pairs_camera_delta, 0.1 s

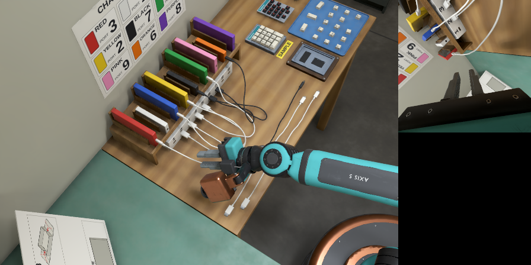R 13 74 1146, -82 3 57, 29 88 38, 22. Camera 1199, -6 -48 -87

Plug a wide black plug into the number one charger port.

position x=+18 y=+3 z=+2 rotation rx=-7.7 ry=+0.1 rz=-7.6
